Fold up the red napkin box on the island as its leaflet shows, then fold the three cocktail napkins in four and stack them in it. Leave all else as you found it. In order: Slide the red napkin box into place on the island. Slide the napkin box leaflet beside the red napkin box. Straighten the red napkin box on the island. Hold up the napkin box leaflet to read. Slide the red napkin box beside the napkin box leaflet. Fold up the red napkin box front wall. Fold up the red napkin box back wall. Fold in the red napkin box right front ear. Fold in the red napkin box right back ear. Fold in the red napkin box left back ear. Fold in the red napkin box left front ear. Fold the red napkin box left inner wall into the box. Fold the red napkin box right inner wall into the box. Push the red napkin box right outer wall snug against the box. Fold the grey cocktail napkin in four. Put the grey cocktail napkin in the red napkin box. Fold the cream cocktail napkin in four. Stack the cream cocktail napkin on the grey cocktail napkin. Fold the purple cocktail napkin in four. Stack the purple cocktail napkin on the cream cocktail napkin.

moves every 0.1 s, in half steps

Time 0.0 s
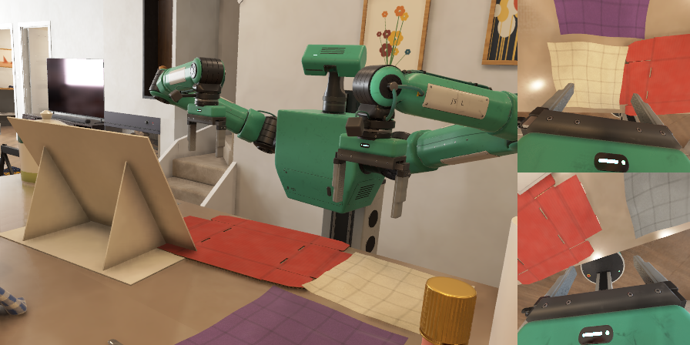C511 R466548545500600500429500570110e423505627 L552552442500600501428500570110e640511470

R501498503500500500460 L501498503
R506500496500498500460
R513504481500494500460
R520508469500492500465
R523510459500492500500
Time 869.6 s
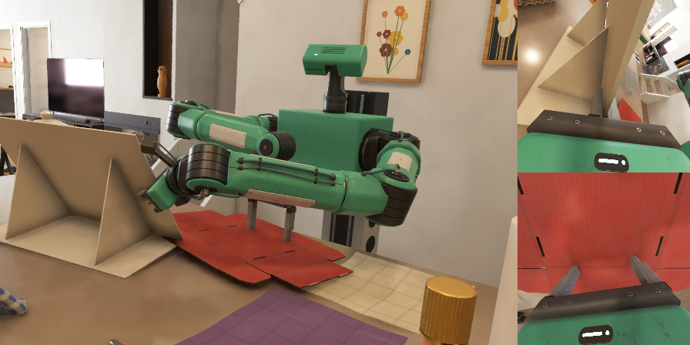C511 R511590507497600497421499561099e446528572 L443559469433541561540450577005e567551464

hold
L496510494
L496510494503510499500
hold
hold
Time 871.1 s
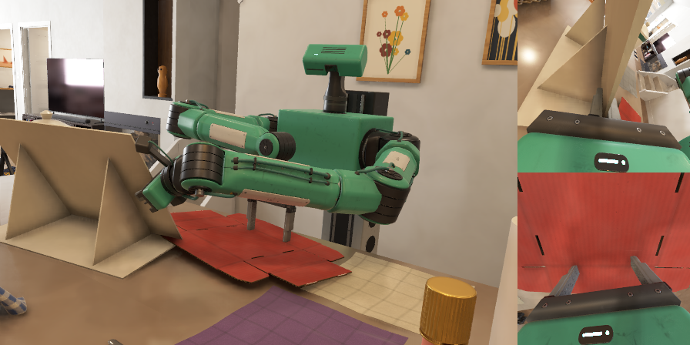C511 R511590507497600497421499561099e446528572 L442559469435541564542450576006e564550465

hold
hold
hold
hold
hold
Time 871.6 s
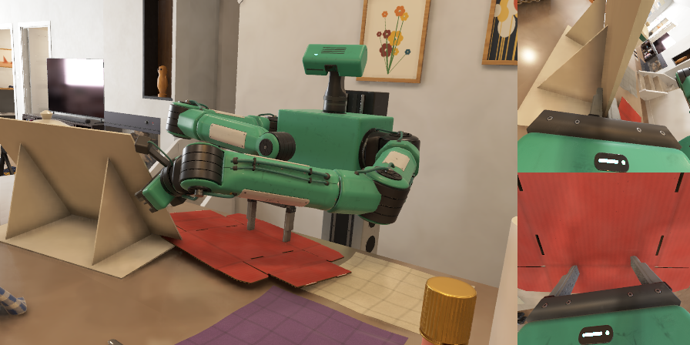C511 R511590507497600497421499561099e446528572 L442559469435541564542450576006e563550465

hold
hold
hold
hold
hold
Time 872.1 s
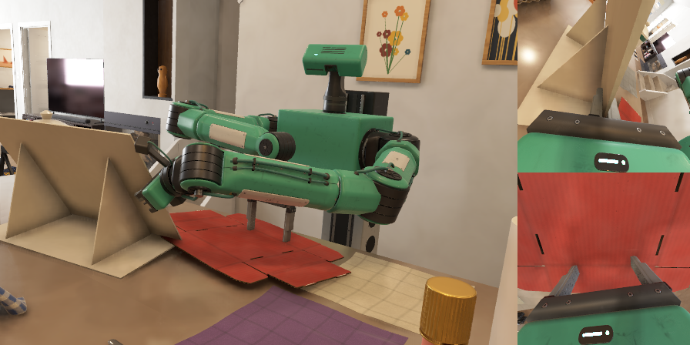C511 R511590507497600497421499561100e446528572 L442559469435541564542450576006e563550465

L498510495
hold
L498510495
L496510494501512498500
hold
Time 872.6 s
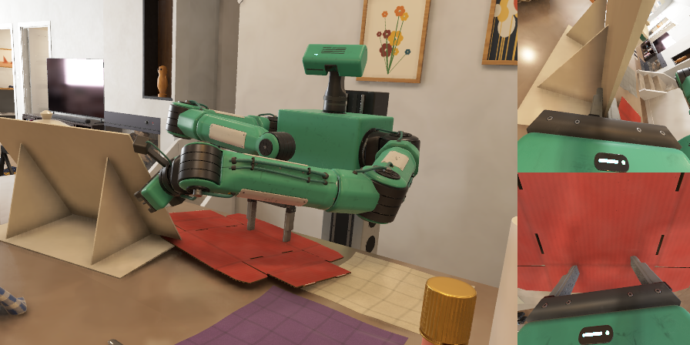C511 R511590507497600497421499561099e446528572 L442559469436542565543450575006e562550466

L498510495
L498510495
hold
hold
R504536508 L495510496501512498500
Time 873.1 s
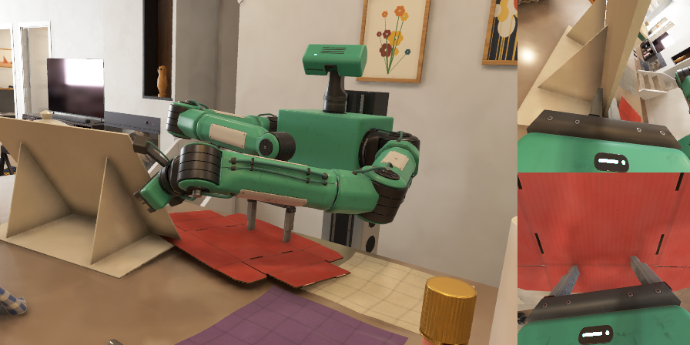C511 R511590507497600497421499561099e446528572 L442559469436541565543450575006e562550466

hold
R504538508
hold
L497510497503510499500
L495510496503512499500
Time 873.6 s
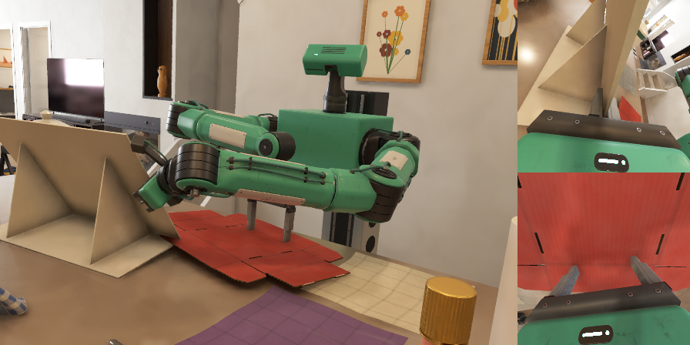C511 R511590507497600497421499561100e446528572 L441559469437542565544450575006e561550466

hold
hold
hold
L498510495503510499500
hold
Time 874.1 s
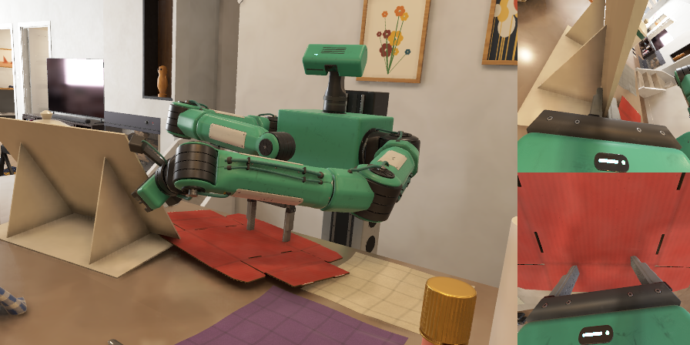C511 R511590507496600497421499561100e446527572 L441559469437541566545450574006e560550467

hold
hold
L497512497
R496500494501500503500 L499498504500500500500
hold
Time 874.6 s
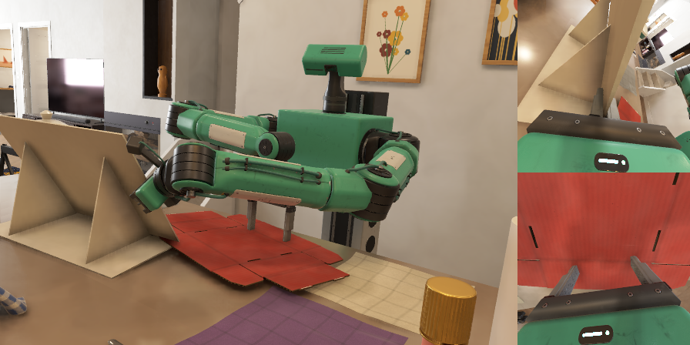C511 R511589507497600497421499562100e446527572 L440560469437542566544449574004e560550467

hold
hold
hold
hold
L501498503499500502500
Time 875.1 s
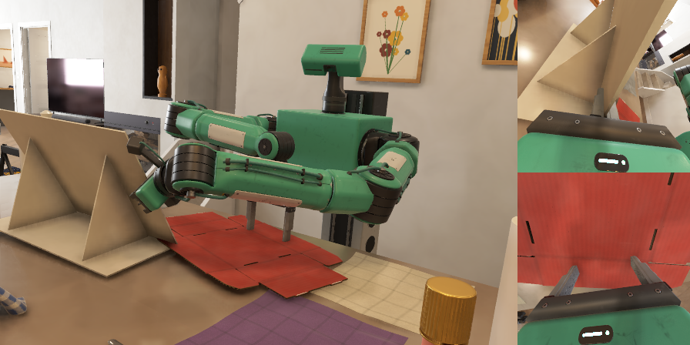C511 R511589506497600497421499561100e446527572 L441559468438541567545449573003e560549466

L501498503
hold
hold
hold
hold
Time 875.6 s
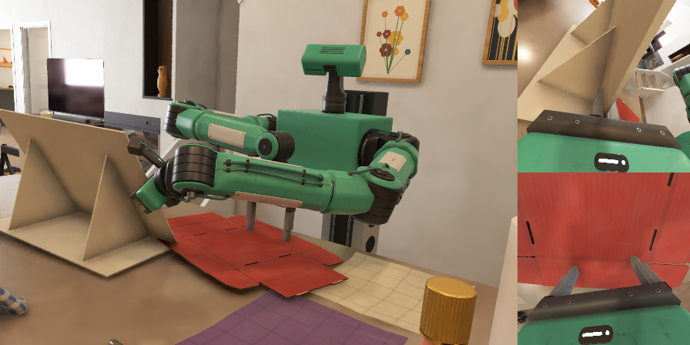C511 R511589506497600497421500561100e446527573 L441559468438541567545449573003e561550466

hold
hold
hold
hold
hold
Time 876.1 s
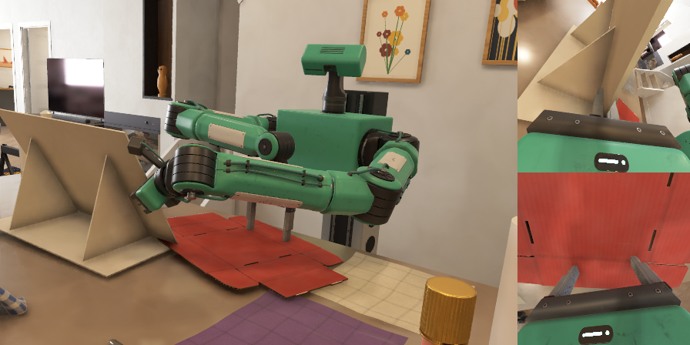C511 R511589506497600497421500561100e446527572 L441559468438540567545449573003e561550466

hold
hold
hold
hold
hold
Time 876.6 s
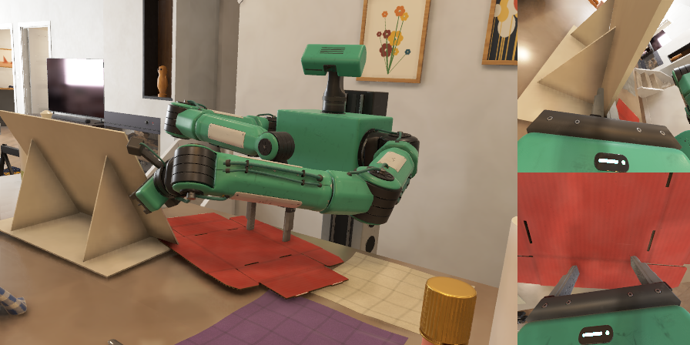C511 R510589506497600497421500561100e446527573 L441559468438541567545449573003e560550467

R501502504
hold
hold
hold
hold
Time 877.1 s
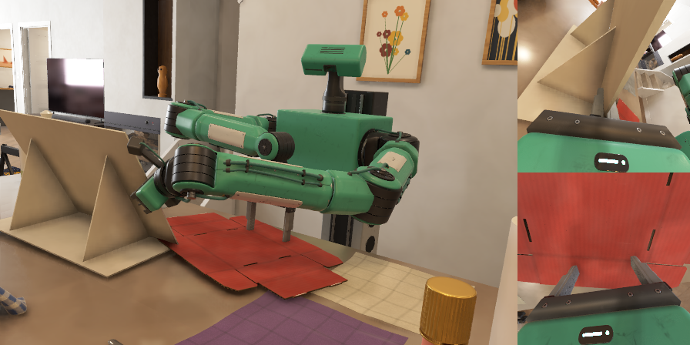C511 R511589506497600497421500561100e446527573 L441559468438540567545449573003e561550466

hold
hold
hold
hold
hold
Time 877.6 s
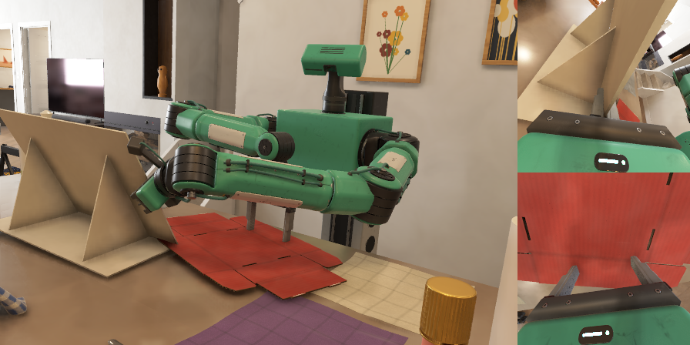C511 R511589506497600497421499561100e446527572 L441559468437541567545449573003e561550466

hold
hold
hold
hold
hold
